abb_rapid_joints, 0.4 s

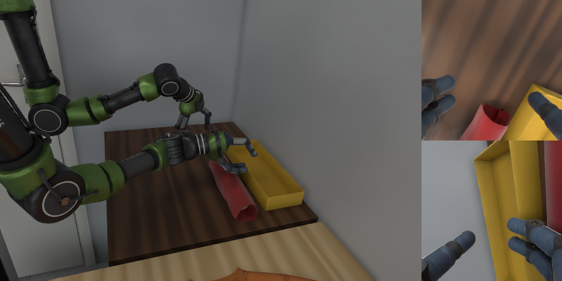R joints -37 10 75 -110 -45 -71, 662 25 908, 87 -7 -50, -49 7 -87, 34, tips 0 -27 146, 12 25 147, -12 25 147. L joints -7 0 114 -25 -68 -152, 551 223 913, 20 9 -98, 91 37 21, 79, tips 0 49 146, 12 -48 147, -12 -47 147. Torso joints 644. Base. Camera 303 -651 1379, 29 83 -48, 95 -29 7
T_ROB_R: MoveAbsJ [-37.1,10.1,75.2,-109.6,-45.1,-71.1], vmax, fine, tool0;
T_ROB_R: g_MoveTo 34.5;
T_ROB_R: Set_thumb [0.0,-26.6,145.5];
T_ROB_R: Set_index [11.5,25.0,146.8];
T_ROB_R: Set_middle [-11.5,25.0,146.9];
T_ROB_L: MoveAbsJ [-6.8,-0.2,114.4,-24.7,-67.5,-151.6], vmax, fine, tool0;
T_ROB_L: g_MoveTo 79.2;
T_ROB_L: Set_thumb [0.0,48.8,145.7];
T_ROB_L: Set_index [11.5,-47.6,146.6];
T_ROB_L: Set_middle [-11.5,-47.3,146.8];
Set_torso [643.8];
Set_base [0.0,0.0,0.0];

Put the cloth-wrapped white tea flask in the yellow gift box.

T_ROB_R: MoveAbsJ [-36.5,13.2,84.2,-70.3,-56.6,-104.4], vmax, fine, tool0;
T_ROB_R: g_MoveTo 49.8;
T_ROB_R: Set_thumb [0.0,-34.3,145.3];
T_ROB_R: Set_index [11.5,32.8,146.3];
T_ROB_R: Set_middle [-11.5,32.5,146.4];
T_ROB_L: MoveAbsJ [-7.6,0.6,113.4,-23.9,-67.6,-151.5], vmax, fine, tool0;
T_ROB_L: g_MoveTo 79.6;
T_ROB_L: Set_thumb [0.0,49.0,145.7];
T_ROB_L: Set_index [11.5,-47.9,146.6];
T_ROB_L: Set_middle [-11.5,-47.7,146.8];
Set_base [0.2,-0.2,0.0];
